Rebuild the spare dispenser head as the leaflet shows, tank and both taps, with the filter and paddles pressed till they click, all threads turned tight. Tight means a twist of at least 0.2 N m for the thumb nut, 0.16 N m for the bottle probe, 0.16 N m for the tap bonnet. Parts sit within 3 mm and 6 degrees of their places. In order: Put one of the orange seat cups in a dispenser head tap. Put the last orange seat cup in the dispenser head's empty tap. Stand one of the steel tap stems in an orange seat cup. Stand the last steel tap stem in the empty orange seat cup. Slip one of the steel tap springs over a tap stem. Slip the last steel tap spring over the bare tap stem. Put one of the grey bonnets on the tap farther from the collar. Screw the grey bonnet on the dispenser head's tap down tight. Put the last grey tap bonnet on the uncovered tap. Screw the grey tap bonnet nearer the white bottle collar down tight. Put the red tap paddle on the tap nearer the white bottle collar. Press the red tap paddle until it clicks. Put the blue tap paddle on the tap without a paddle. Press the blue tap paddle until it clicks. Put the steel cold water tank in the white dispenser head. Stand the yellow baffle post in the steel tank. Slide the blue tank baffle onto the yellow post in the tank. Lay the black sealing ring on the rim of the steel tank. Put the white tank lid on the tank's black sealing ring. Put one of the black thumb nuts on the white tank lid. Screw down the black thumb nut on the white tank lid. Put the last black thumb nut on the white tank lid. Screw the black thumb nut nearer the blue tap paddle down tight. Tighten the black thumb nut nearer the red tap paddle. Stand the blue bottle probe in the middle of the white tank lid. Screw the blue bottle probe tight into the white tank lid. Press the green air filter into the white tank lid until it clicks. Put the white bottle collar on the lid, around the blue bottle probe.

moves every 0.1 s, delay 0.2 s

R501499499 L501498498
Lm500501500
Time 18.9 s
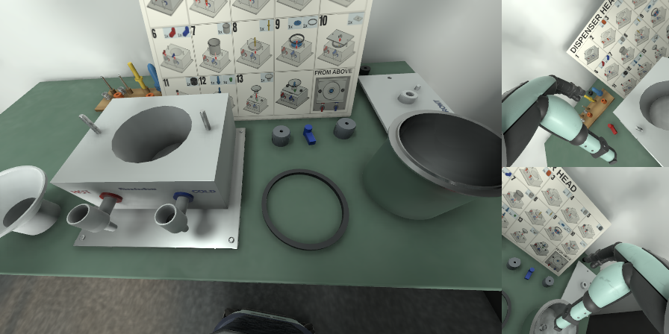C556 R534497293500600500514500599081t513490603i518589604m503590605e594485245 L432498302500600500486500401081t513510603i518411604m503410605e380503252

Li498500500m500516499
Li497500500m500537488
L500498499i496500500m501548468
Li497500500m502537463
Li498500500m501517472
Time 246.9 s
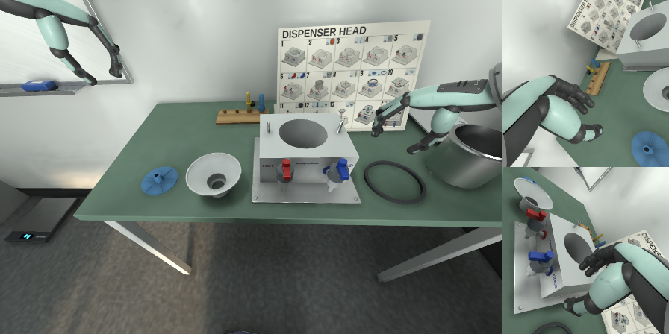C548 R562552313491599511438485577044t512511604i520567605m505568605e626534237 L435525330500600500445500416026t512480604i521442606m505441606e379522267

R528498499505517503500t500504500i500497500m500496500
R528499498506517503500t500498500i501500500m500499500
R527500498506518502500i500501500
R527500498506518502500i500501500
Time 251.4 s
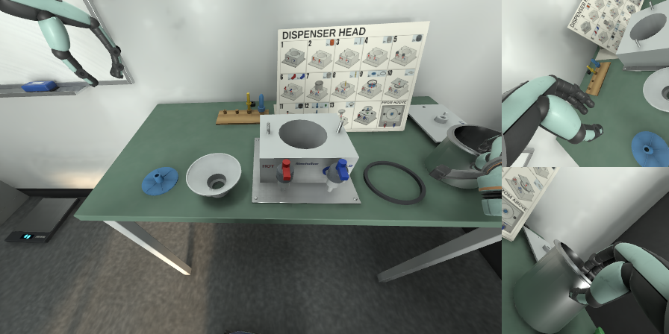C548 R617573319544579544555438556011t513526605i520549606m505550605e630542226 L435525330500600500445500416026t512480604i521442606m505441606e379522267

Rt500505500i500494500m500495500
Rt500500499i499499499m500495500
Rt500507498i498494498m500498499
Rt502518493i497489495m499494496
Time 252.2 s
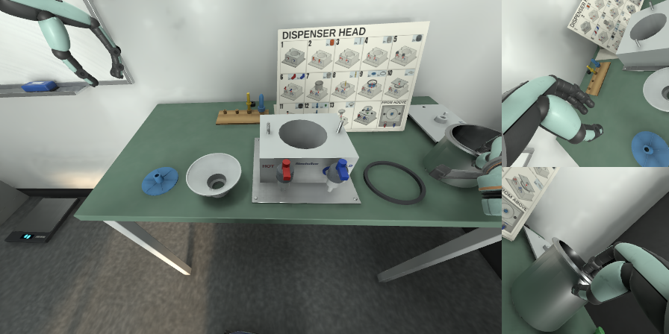C548 R617573319543579543555439557000t511532604i517542605m506544605e630542226 L435525330500600500445500416026t512480604i521442606m505442606e379522267

Ri499489495m499488492
hold
hold
Ri495492496m500487492
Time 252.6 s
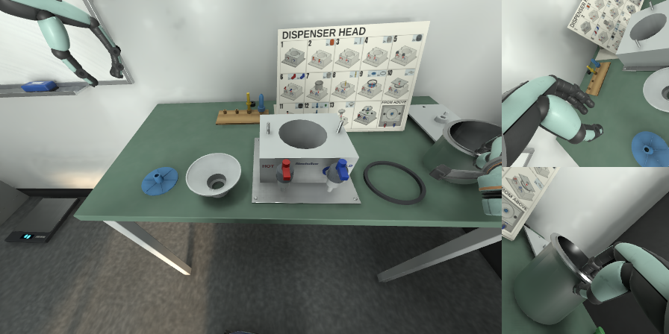C548 R617573319543579543555439557000t511532604i522541604m504545605e630542226 L435525330500600500445500416026t512480604i521442606m505441606e379522267

hold
R499497499
R499496499
Rt508525487i497490495m499486491
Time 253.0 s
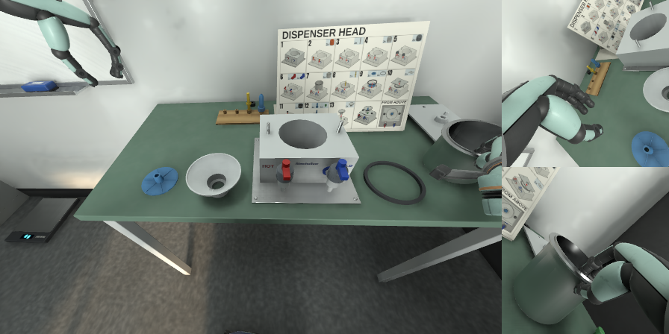C548 R617573319543579543555439557000t510533603i520542604m505545605e630542226 L435525330500600500445500416026t512480604i521442606m505442606e379522267

hold
hold
R499492498
R499486498
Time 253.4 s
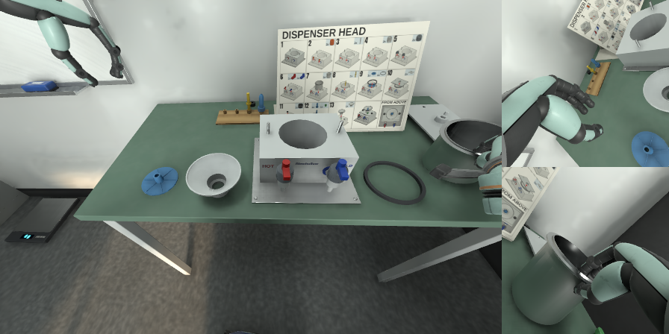C548 R617573319543579543555439557000t510533603i522540604m505545605e630542226 L435525330500600500445500416026t512480604i521442606m505442606e379522267

R500482499
R499478499
R496474499501498500500
R492472499501496500500t509526487i495492496m499485490
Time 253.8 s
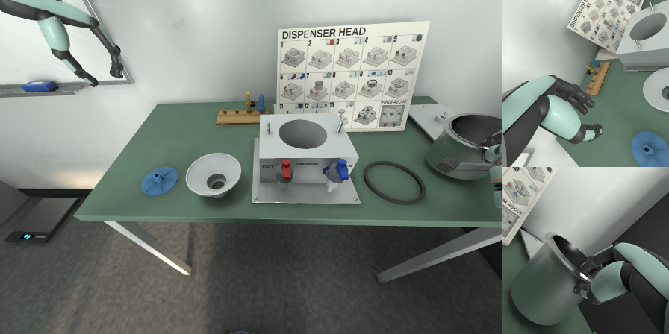C548 R616566319543579543555439557000t510533603i522540604m505545605e629539226 L435525330500600500445500416026t512480604i521442606m505441606e379522267

R486470500501494500500
R479470502500492501500
R473471503500491501500
R468471503500491501500t509526487i495490496
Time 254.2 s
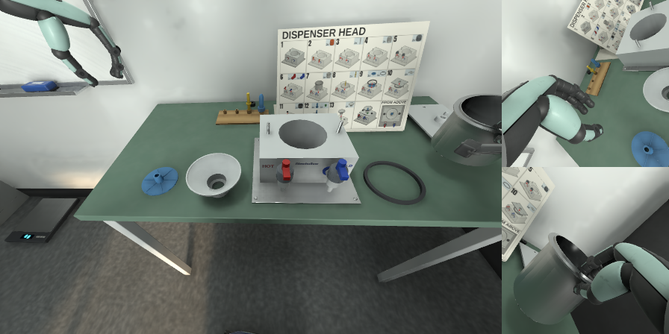C548 R610554320538580547551440561000t511533603i521541604m505545604e629535226 L435525330500600500445500416026t512480604i521442606m505441606e379522267

R465472503500492501500
R463474504500492501500
R462476504500492501500i498487494m499486491e490501530
R462478504500492501500
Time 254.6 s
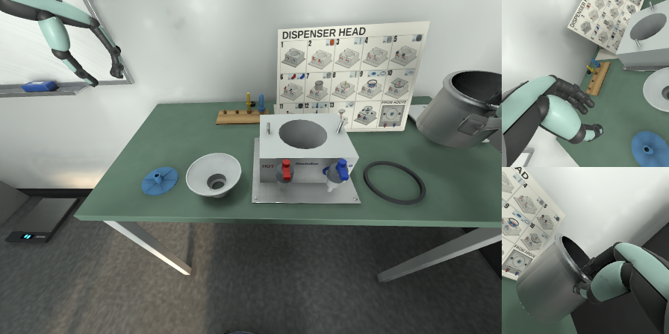C548 R595543322531581550543441568000t513533603i517543605m505543604e627536235 L435525330500600500445500416026t512480604i521442606m505442606e379522267

R461480504500492501500t505525487m499490493
R459481504500493501500
R459483504500493500500t500523488i499485493m499492495
R458484504500492500500
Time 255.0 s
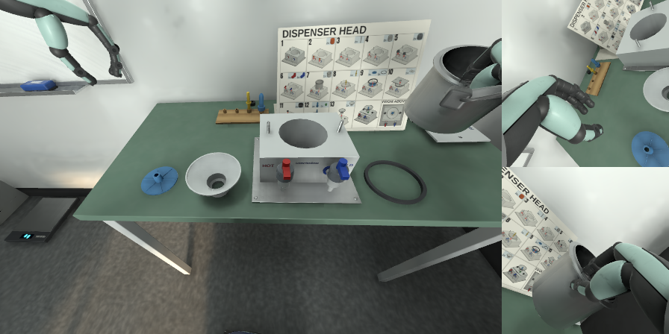C548 R578534324524582552536443573000t519534603i517544606m506540602e621535248 L435525330500600500445500416026t512480604i521442606m505441606e379521267

R458487504500492501500t497523488m499493496
R458489505500492501500
R458492504500491501500
R458495504500491501500t496523488m501494496
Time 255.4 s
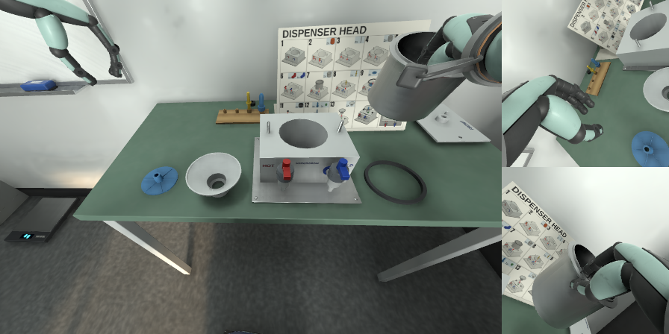C548 R559529327517583554528444578000t518534603i519544606m503540602e611533261 L435525330500600500445500416026t512480604i521442606m505441606e379521267

R460500504500491501500
R463505503500491501500
R469509502500491501500t495523488
R475513502499491501500
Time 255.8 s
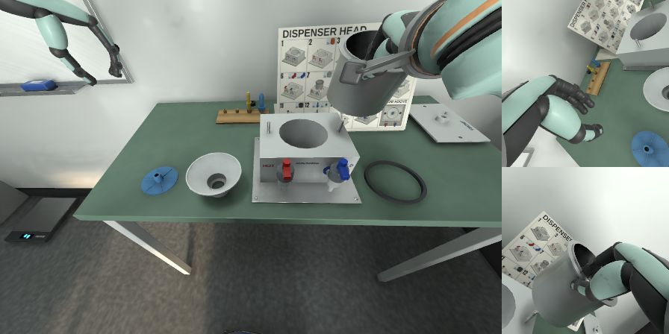C548 R541530329508584554518445582000t518534603i519544606m504541603e601533271 L435525330500600500445500416026t512480604i521442606m505442606e379521267

R482517501499492501500
R489518500500493501500t494522488m500492495
R494515499501495500500
R497513498501497500500
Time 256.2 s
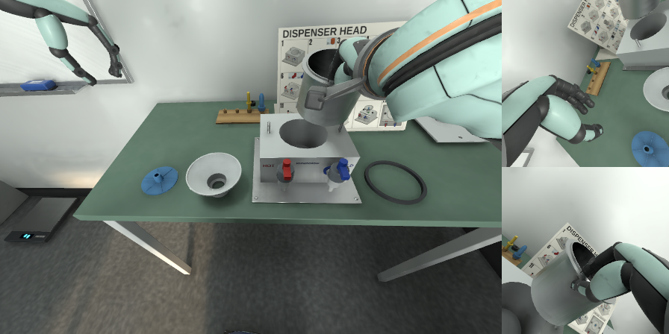C548 R532538330501585553509447585000t517534603i519544606m504541603e598539274 L435525329500600500445500416026t512480604i521442606m505441606e379521267

R499511498
R500508498t494523488i498486493
R500504498
hold
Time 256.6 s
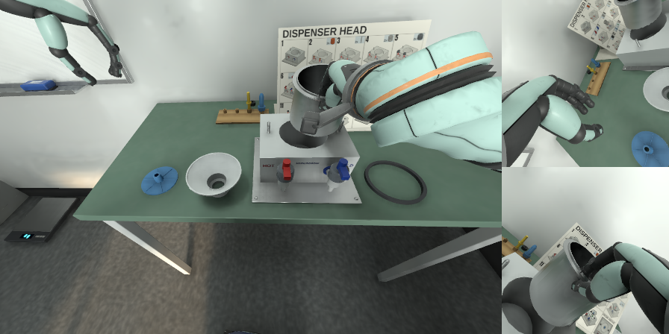C548 R530544330499585553506447585000t515534603i518544605m503542603e599544273 L435525329500600500445500416026t512480604i521442606m505441606e379521267

Rt496522489i501483492
Ri501482491
hold
Rt496522489i498486494m501490494
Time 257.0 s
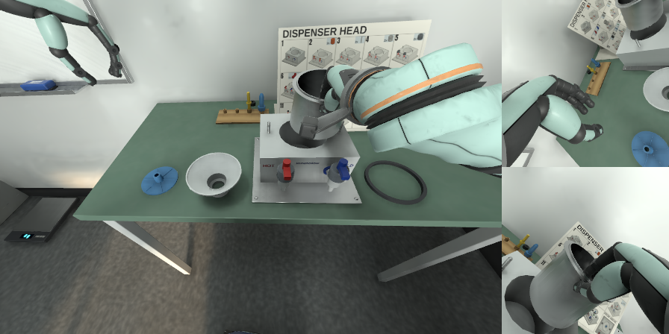C548 R530545330499585553506447585000t511534603i519543605m503543604e599544273 L435525330500600500445500416026t512480604i521442606m505441606e379521267

Rt499522489i498491496m501487492
Rt505521490i498497499m500485491
Rt511518493i499502502m498483490
R501498498t512517493i499499500
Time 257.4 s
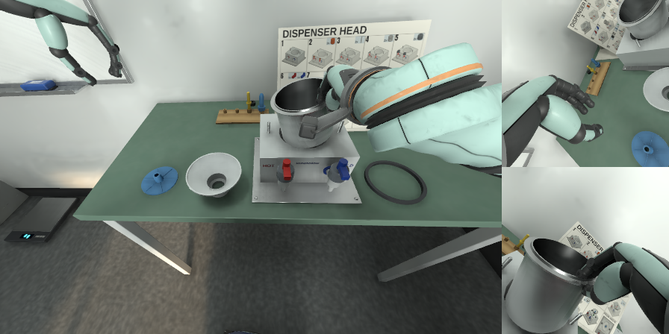C548 R530544330499585553506447585000t500539600i519536602m506545605e599544273 L435525330500600500445500416026t512480604i521442606m505441606e379521267

Rt513517493i498494497
Rt514518493i497491495m497483489
hold
Rt516519492
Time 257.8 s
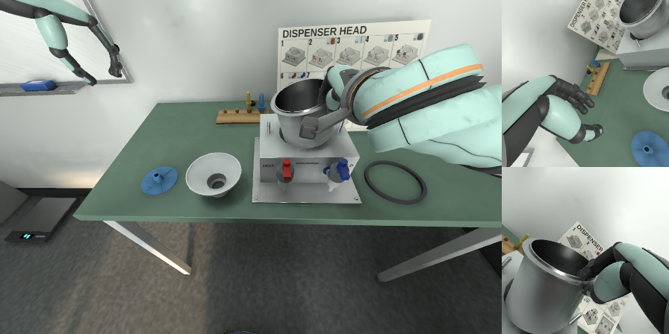C548 R531545330499585553506447584000t500539600i517537603m506544605e599544273 L435525330500600500445500416026t512480604i521442606m505441606e379521267

R501498498500500501500t517520491i500491496
R502498499500500503500
R503498500500500504500t519521491i500492497m498483488
R503498500500500504500t520521491i499495498
